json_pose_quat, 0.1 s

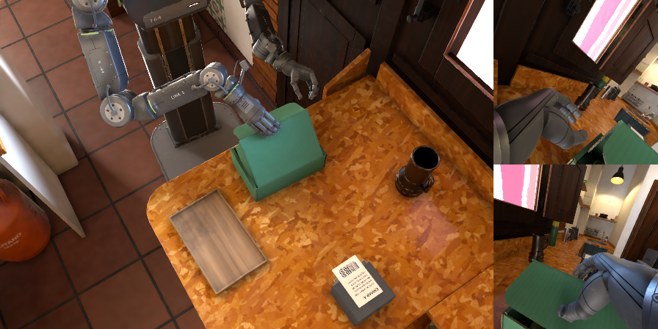R 504 111 184, 24 51 -83, 95 4 31, 53, tips 13 6 104, 18 72 105, 4 73 105, -10 73 102, -22 72 91. L 453 252 153, 91 -34 -25, -35 -94 0, 21, tips 12 -22 104, 18 -56 105, 3 -55 105, -10 -56 102, -23 -57 91. Base. Camera 1149 -221 1307, -43 17 -89, 44 90 -5
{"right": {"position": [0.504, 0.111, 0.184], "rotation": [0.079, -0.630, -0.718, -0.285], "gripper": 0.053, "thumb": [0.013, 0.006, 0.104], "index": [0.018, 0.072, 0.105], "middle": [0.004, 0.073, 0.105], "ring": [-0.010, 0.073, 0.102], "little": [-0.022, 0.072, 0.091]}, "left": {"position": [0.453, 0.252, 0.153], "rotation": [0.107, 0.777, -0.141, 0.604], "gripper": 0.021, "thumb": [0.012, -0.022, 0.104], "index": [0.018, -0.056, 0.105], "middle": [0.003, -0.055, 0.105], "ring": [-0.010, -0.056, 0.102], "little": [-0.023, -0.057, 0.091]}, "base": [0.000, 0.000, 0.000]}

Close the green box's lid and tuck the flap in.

{"right": {"position": [0.507, 0.112, 0.166], "rotation": [0.052, -0.618, -0.720, -0.310], "gripper": 0.026, "thumb": [0.014, 0.022, 0.103], "index": [0.018, 0.065, 0.105], "middle": [0.004, 0.070, 0.105], "ring": [-0.010, 0.072, 0.102], "little": [-0.023, 0.070, 0.091]}, "left": {"position": [0.441, 0.283, 0.168], "rotation": [0.106, 0.777, -0.142, 0.604], "gripper": 0.020, "thumb": [0.012, -0.023, 0.105], "middle": [0.003, -0.056, 0.105]}}
